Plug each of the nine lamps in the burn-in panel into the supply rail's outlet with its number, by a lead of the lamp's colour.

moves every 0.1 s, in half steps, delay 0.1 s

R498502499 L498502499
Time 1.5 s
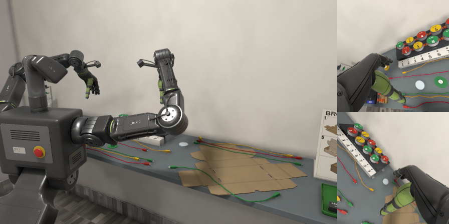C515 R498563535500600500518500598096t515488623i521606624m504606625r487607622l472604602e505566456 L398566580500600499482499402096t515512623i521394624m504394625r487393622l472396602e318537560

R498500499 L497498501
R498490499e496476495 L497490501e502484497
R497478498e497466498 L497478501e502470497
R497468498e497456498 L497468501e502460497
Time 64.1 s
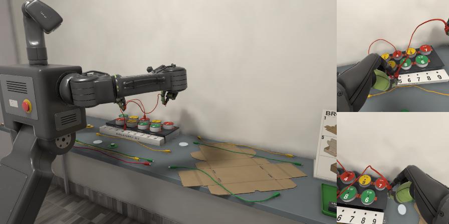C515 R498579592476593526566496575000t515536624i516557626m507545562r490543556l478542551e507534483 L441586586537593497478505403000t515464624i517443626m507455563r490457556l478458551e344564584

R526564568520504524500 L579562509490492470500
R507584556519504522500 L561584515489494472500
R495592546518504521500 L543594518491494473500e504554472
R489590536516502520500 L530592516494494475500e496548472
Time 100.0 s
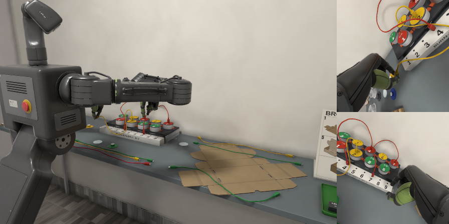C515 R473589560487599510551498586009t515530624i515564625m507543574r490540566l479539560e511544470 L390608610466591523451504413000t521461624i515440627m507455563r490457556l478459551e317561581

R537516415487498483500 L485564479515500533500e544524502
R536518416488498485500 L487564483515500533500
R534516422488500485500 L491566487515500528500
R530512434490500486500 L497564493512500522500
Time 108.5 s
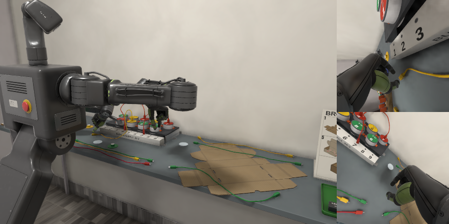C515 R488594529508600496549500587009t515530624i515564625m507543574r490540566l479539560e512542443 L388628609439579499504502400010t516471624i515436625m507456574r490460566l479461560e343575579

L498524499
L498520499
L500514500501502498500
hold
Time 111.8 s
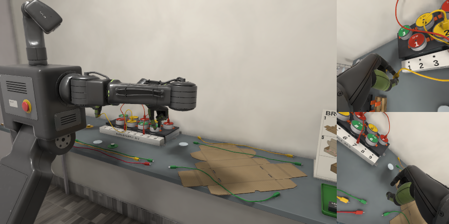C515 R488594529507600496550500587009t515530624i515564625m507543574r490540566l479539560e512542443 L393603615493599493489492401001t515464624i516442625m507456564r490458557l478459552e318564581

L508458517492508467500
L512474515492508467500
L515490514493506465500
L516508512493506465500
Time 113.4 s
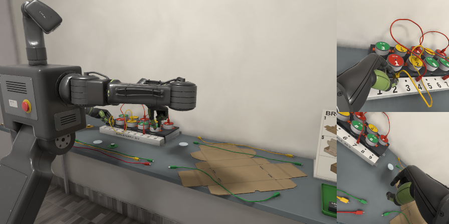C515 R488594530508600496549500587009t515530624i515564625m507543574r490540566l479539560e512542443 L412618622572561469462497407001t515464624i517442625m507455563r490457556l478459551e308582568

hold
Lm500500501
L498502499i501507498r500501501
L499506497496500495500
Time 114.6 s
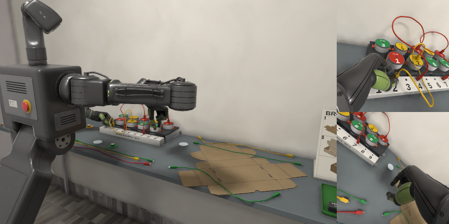C515 R488594529508600496550500587009t515530624i515564625m507543574r490540566l479539560e512542443 L413621622575557468462497407001t515464624i516442625m507455563r490458557l478459551e309585567

Lt501488496i502511496
Lt502484494i503515494
L498508496504502498500t503477491i505523490
L498510496508504495500t503474489i504525488
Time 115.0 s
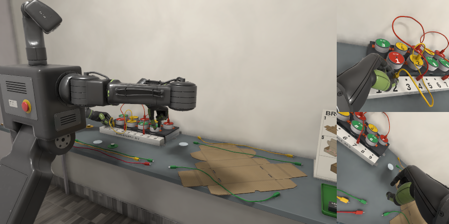C515 R488594529508600496550500587009t515530624i515564625m507543574r490540566l479539560e512542443 L413621622575557467462497407000t515464624i516442625m507455563r490457556l478459551e309585567

L498518496509506496500i505525488
L499526494509508496500m500500499
L498532492511510497500
L499538490511510497500
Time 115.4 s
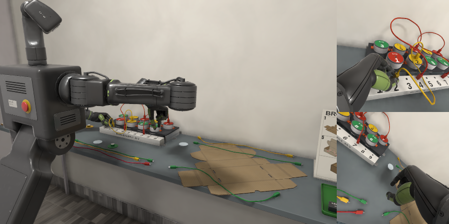C515 R488594529508600496549500587009t515530624i515564625m507543574r490540566l479539560e512542443 L413622622577556469459505409000t517463624i517443625m507455563r490457556l478459551e310588564

L499536490
L501532491
L501520494489496507500
L502508497482492510500
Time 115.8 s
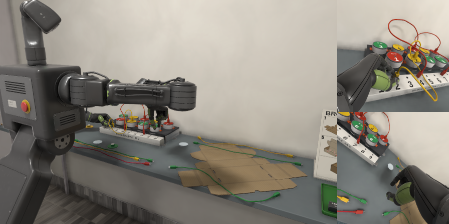C515 R488594529508600496549500587009t515530624i515564625m507543574r490540566l479539560e512542443 L412623621577556470457512411000t518463624i516443625m507455562r490457556l478459550e311591562

L501508498487494506500
hold
hold
L499502497t501480492i503519492
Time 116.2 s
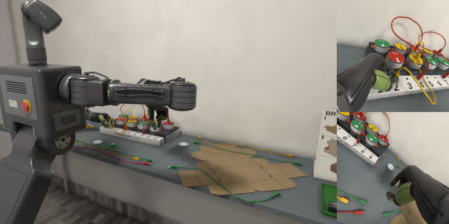C515 R488594530508600496550500587009t515530624i515564625m507543574r490540566l479539560e512542443 L413623622576556468460502408000t517463624i516443625m507455562r490457556l478459551e310587565

L501496498500500500500t500493498i501507498
L503496499t500501500i500499500
L503494499t501503500i500497500e498486511
L502486501497500501500t501504500i500496500e497480512
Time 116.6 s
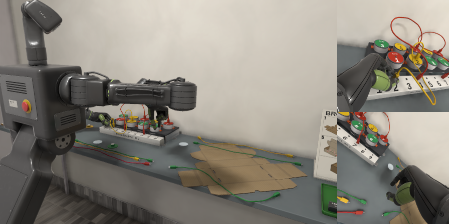C515 R488594530508600496549500587009t515530624i515564625m507543574r490540566l479539560e512542443 L413622622576556468460502408001t516464624i516442625m507455562r490457556l478459551e310587565

L499480502e494478513
L497482501497500501500
L498488499496500502500t500502500m500500502r500501502l500501501
L500492500t499502500i500499500m500503504r500500504l501502505
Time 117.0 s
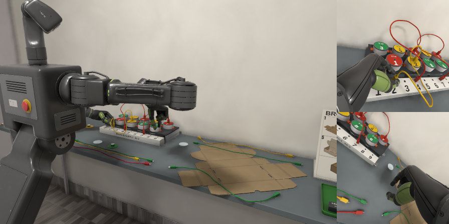C515 R488594529508600496549500587009t515530624i515564625m507543574r490540566l479539560e512542443 L413618622576556467460500408007t517468624i516438625m507455562r490457556l478459551e309584567

Lt498502500m500501505r500501504l500501504
Li499499500m499501507r500503504l500501503
Lm499500506r500503504l500501505
Lt499496500i500505500m499500507r500502506l501501505
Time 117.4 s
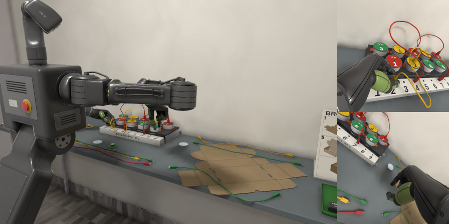C515 R488594529508600496550500587009t515530624i515564625m507543574r490540566l479539560e512542443 L413617622575557467460499408008t516470624i516437625m507456568r490458560l478460555e309583568

L504502498m500500504
L508504495t500496500i501506500
L508502495t500496500i501505500
Li500505500
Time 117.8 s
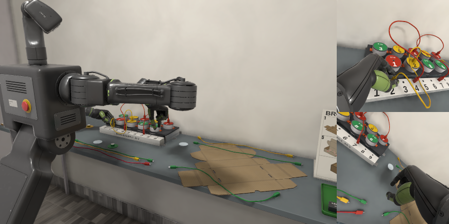C515 R488594530508600496550500587009t515530624i515564625m507543574r490540566l479539560e512542443 L414617621575557467460499408002t515466624i516441626m506457574r490460566l479461560e309583568

Lt500496500i500505500
L497502501t501500500i500503500
L492504502501502498500t501495498i501506497m500500499r500499499l500500499
L487508501503504499500t501491497i502510496m500500497r500500497l501500497
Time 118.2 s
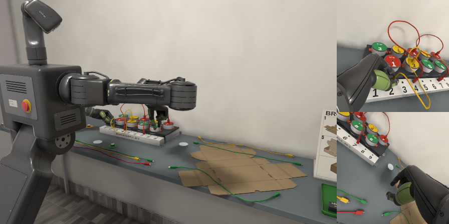C515 R488594529508600496549500587009t515530624i515564625m507543574r490540566l479539560e512542443 L415617621575556467460499408000t515465625i516445626m506457574r490460566l479461560e309583568

L490514501506504499500t500489496
L494520499509506496500t500488496m500500497r500500497
L495526497512508496500t499487496i501510496m500500497r500500497l501500497
L495532497511510497500t500486495i502514494m500500497r500500497
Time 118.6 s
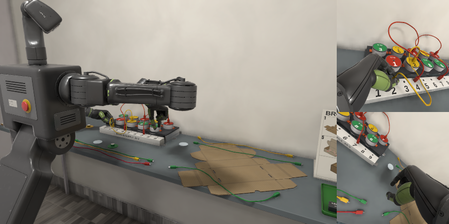C515 R488594529508600496550500587009t515530624i515564625m507543574r490540566l479539560e512542443 L413618622576556467457504410000t517464624i517446625m506457571r490460563l479461557e310585566

L496532495t499485495i502515494m500500497r500500497
Lm500500497r500500497l500500498
Lt497491498i501509497m500500497l500499498
Lt497495499i501506498m500499498r500499499l500499499
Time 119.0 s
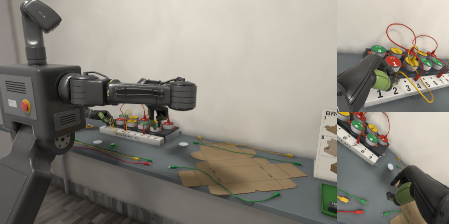C515 R488594529508600496550500587009t515530624i515564625m507543574r490540566l479539560e512542443 L413618622576556467454511412000t519463624i516446625m506456567r490460560l479461554e311588565

Li501507498m500499500r499498500l500499500
L498530492501502503500t497494498m500500502r499498501l500499502
L498532492502504501500r500499502l500500502
L499538490503506502500m500501502r500500502
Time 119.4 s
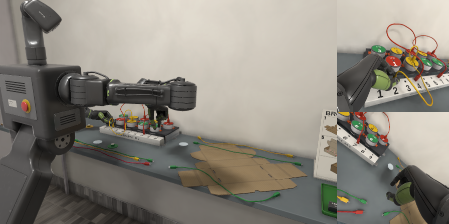C515 R488594529508600496549500587009t515530624i515564625m507543574r490540566l479539560e512542443 L413618622577555468454511412000t519463624i516445626m506456566r490459559l479460554e311589564

L497546489506508501500m500500502
L497552489509510501500
L495552492509510501500
L495552492505506503500t495492498i502511496
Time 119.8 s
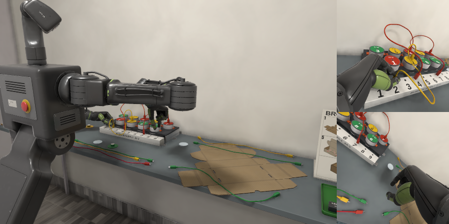C515 R488594529508600496549500587009t515530624i515564625m507543574r490540566l479539560e512542443 L413620622577555467451518415000t521463624i516443626m506456569r490459561l479460555e314592562

Lt492493498i502514495m500500499
Lt491492498i502516495r500500499
L500538493t491491497i502517494m500500498r500499499l500500499
L500528496490496508500t491490497i502519494r500499498l500499499
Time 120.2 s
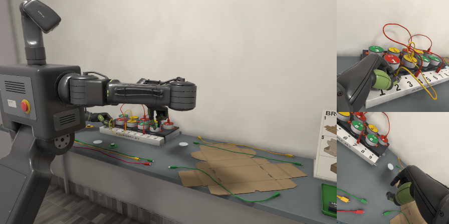C515 R488594529508600496549500587009t515530624i515564625m507543574r490540566l479539560e512542443 L413622621577555468449522417000t526460623i516441627m506456568r490459561l479460555e315594561

L502516497483490513500t491490497i502520493m500500498
L503506499480486513500t492488496i503521492l501499499
L500498500478486512500t494486495i504521492m500500498r500500499l501500499
L500498500486490508500t495484494i504521491r500499498e481460523
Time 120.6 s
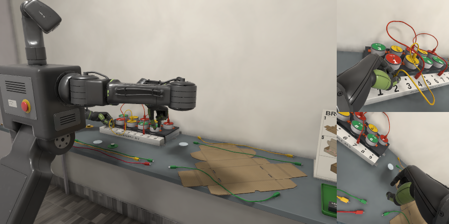C515 R488594529508600496549500587009t515530624i515564625m507543574r490540566l479539560e512542443 L413621622576556467455508411000t523462624i517442627m506456566r490458559l478459554e311589564

L501498498t495482493i501522490m500499498l500500499
hold
Lt496480492i497521490r500499499l500499498
Lm500500499r500500499
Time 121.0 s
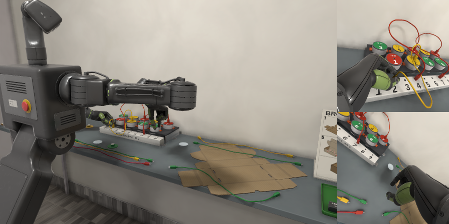C515 R488594529508600496549500587009t515530624i515564625m507543574r490540566l479539560e512542443 L413620621576556467458503409000t519462624i521446626m506455564r490457558l478459553e309585566

L497504501t498485494i500517492m500501501r500501500l501500500
L496506500t498496498i500503498m500500502r500502504l501501504
L496506500t498506500i498493500m500502507r500502507l501502507
L497502501500500500500t497508501i496490500m500501508r500501507l500501504
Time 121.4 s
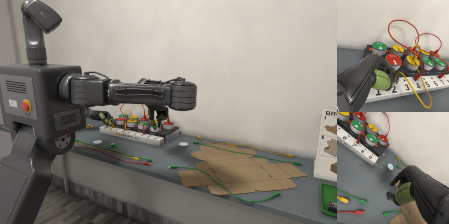C515 R488594529508600496550500587009t515530624i515564625m507543574r490540566l479539560e512542443 L413619621576556467458503410000t517463624i518445625m506456565r490459559l479459554e309585567

L489498503t497509501i497490500m500502505
L480488506t499506501m500500503l500500502
L472470506503500507500t500502500i500498500m500500502r500500502
R499502497 L470454503507502516500t500499500i500501500
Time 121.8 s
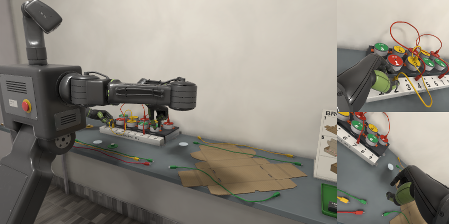C515 R488594530508600496549500587009t515530624i515564625m507543574r490540566l479539560e512542443 L411617622575557467458503409010t515471625i515435625m507457572r490459565l479460558e308584566

L469442497511502524500
L468438491515502528500t500499500m500499501l500501501
L467438489516502531500
L467444484515502533500
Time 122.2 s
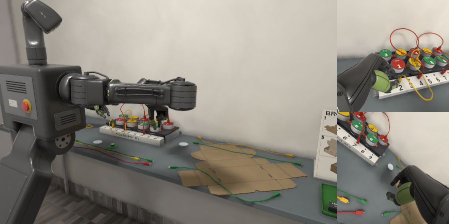C515 R488594529508600496549500587009t515530624i515564625m507543574r490540566l479539560e512542443 L403605622562573472456503410009t515470625i515436625m507457574r490459566l479461559e300571570

L466454479516502531500
R501502498 L466462472516502531500
L465472462515502533500
L464480456515502533500
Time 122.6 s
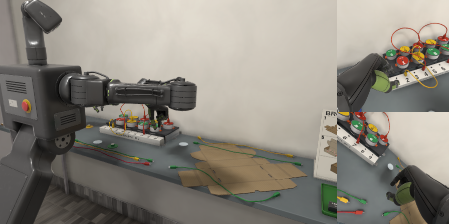C515 R488594529508600496550500587009t515530624i515564625m507543574r490540566l479539560e512542443 L395596617542589481454503411009t515470625i515436625m507456574r490459566l479461560e294562570

L463490451516502531500
L463496446516502531500
L462500443513502532500
L461500445513502532500
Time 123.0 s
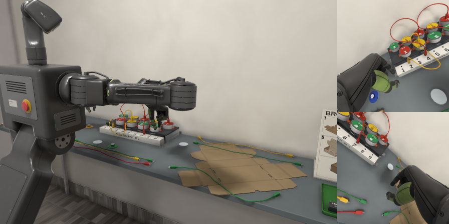C515 R488594529508600496550500587009t515530624i515564625m507543574r490540566l479539560e512542443 L386594606519598492452502412009t515470625i515436625m507456574r490459566l479461560e290557569

L465502447514502530500
L469502452512502526500
R499504497 L476502464509502520500
L483502475506502513500
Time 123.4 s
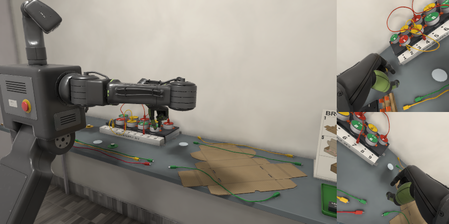C515 R488594529508600496549500587009t515530624i515564625m507543574r490540566l479539560e512542443 L377594596498600502451501413009t515470625i515436625m507456574r490459566l479461560e289555568

L490502486502500508500
hold
L499502497
hold
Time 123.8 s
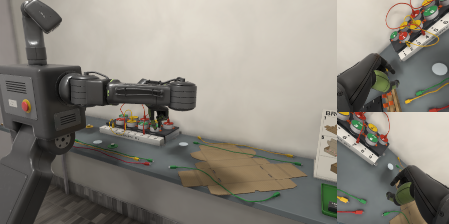C515 R488594529508600496549500587009t515530624i515564625m507543574r490540566l479539560e512542443 L375594594493600504451500413009t515470625i515436625m507456574r490459566l479461560e290555569

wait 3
R501502498 L499504497
hold
R499502497
hold
hold
B500499500
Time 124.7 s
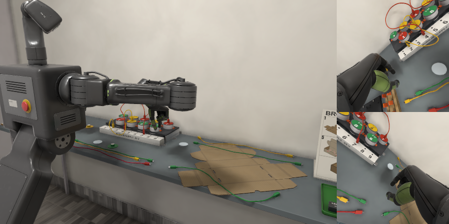C515 R488594529508600496549500587009t515530624i515564625m507543574r490540566l479539560e512542443 L375594593493600504451500413009t515470625i515436625m507456574r490459566l479461560e290555568

B500495500
B500488500
B500481500
B500475500
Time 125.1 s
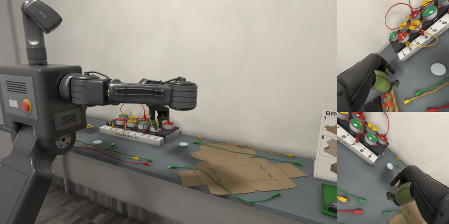C515 R490594528508600495550500587009t515530624i515564625m507543574r490540566l479539560e514542441 L377594593493600504451500413009t515470625i515436625m507456574r490459566l479461560e292555567

L506500494502502501500 B500469500
R502502497 B500463500
B500458500
B500453500
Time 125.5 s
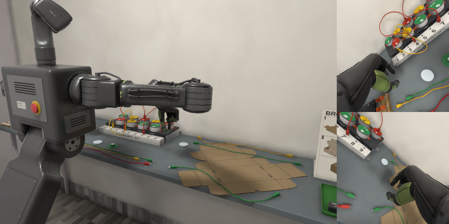C515 R502594521508600496550500587009t515530624i515564625m507543574r490540566l479539560e526542434 L389594585493600504450500413009t515470625i515436625m507456574r490459566l479461560e303555561

B500448500
B500444500
L502500497 B500441500
B500439500
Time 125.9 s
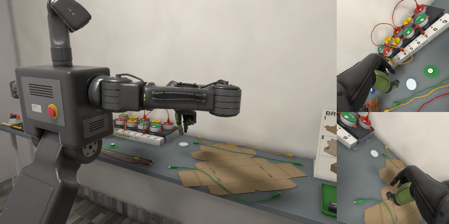C515 R521594510508600496549500587009t515530624i515564625m507543574r490540566l479539560e546542423 L408594574493600504450500413009t515470625i515436625m507456574r490459566l479461560e323555549

B500437500
B500436500
B500435500
B500435500
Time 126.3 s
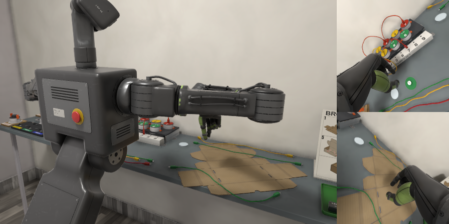C515 R546594496508600496549500587009t515530624i515564625m507543574r490540566l479539560e570542409 L433594560493600504450500413009t515470625i515436625m507456574r490459566l479461560e347555535

B500436500
B500437500
B500439500
B500442500
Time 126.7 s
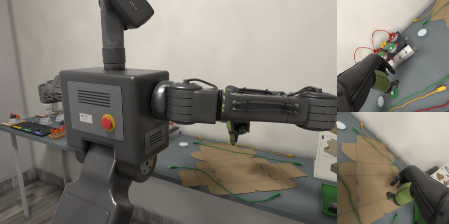C515 R571594482508600496549500587009t515530624i515564625m507543574r490540566l479539560e595542395 L458594546492600504450500413009t515470625i515436625m507456574r490459566l479461560e372555521

B500446500
B500450500
B500455500
B500460500
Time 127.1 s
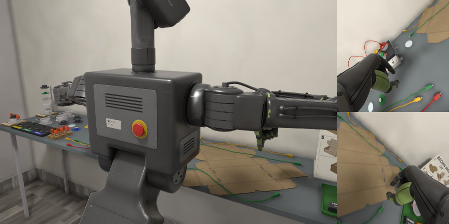C515 R592594469507600496550500587009t515530624i515564625m507543574r490540566l479539560e616542383 L479594533492600505450500413009t515470625i515436625m507456574r490459566l479461560e393555509

B500466500
B500472500
B500478500
B500484500
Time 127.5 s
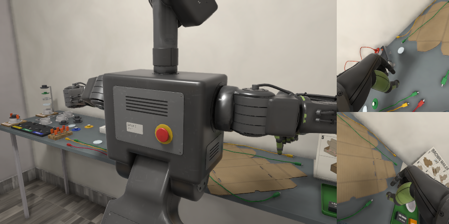C515 R606594461507600496549500587009t515530624i515564625m507543574r490540566l479539560e629542375 L493594525492600505450500413009t515470625i515436625m507456574r490459566l479461560e406555501

B500490500
hold
hold
hold
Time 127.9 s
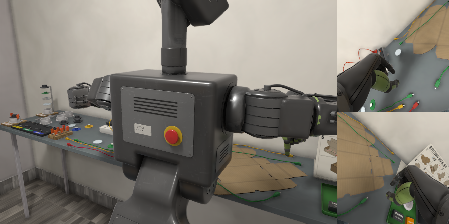C515 R610594459507600496549500587009t515530624i515564625m507543574r490540566l479539560e634542373 L497594523492600504450500413009t515470625i515436625m507456574r490459566l479461560e410555498

hold
hold
R513508513498500496500 L514508511504500505500
R525514532495500490500 L531514529506500509500
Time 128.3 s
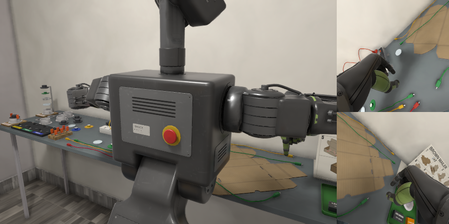C515 R609594459508600496549500587009t515530624i515564625m507543574r490540566l479539560e633542373 L496594523493600504450500413009t515470625i515436625m507456574r490459566l479461560e410555499

R538524557491500485500 L547524549508500514500
R550528571490500482500 L559528563512500519500
R554530576489500479500 L566532567513500520500
R552530575490500478500e493500583 L565530566513500520500
